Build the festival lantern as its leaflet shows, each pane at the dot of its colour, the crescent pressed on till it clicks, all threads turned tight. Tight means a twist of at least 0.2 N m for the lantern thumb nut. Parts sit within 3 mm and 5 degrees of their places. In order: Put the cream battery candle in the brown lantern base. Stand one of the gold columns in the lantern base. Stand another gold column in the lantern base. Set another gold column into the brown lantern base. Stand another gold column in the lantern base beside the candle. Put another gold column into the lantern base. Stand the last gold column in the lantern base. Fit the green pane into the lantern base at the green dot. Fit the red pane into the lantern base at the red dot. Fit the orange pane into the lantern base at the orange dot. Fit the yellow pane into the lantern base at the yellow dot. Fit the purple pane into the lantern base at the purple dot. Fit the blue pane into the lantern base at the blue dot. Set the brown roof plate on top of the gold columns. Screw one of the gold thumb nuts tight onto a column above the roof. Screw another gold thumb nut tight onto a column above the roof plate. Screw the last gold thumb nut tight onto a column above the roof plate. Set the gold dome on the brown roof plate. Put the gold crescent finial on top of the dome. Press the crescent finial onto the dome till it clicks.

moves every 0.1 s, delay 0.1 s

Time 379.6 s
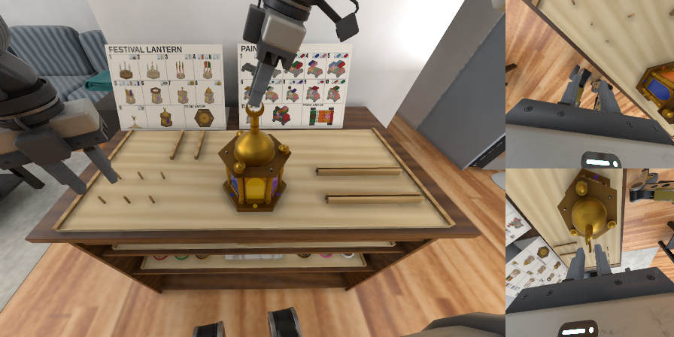C545 R501537328470595507500507400020e584500301 L435560296500600500586500551036e379520253 E491546

R501508500498500491500
R500511500497500488500
R500511500497500486500
R501511500497499486500
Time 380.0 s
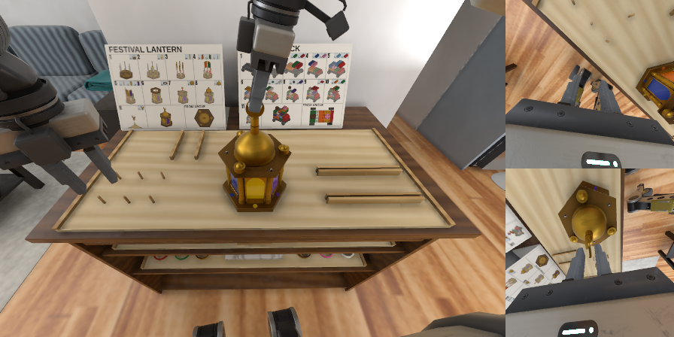C545 R501540328481598505500505400020e579499302 L435560296500600500586500551036e380520253 E491546

R501511500497499487500
R501509500498500491500
R500504500499500496500
hold
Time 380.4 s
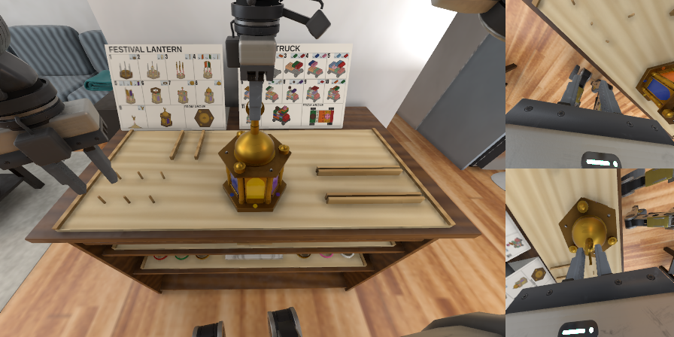C545 R502545328500600500501500400020e570498304 L435560296500600500586500551036e380520253 E491546

hold
R500500500500500500492
R500500500500500500480
hold
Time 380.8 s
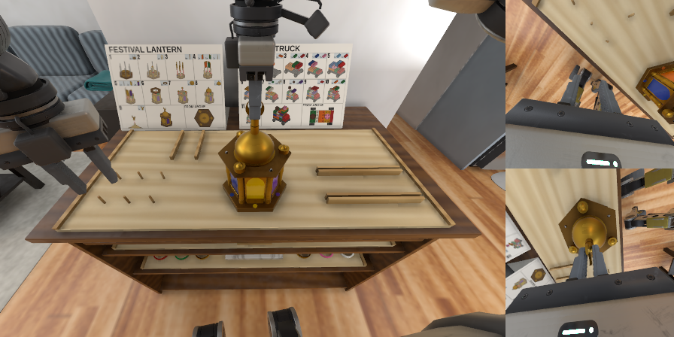C545 R502545328500600500502500400003e570498305 L435560296500600500586500551036e380520253 E491546

R500501500
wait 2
R500504500
R500507500
R500511500
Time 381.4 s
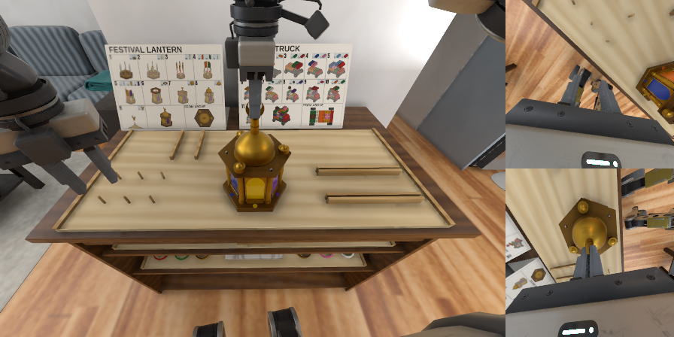C545 R502545328500600500502500400003e570498305 L435560296500600500586500551036e379520253 E491546

R500514500
R500518500
R500520500
Re501504501
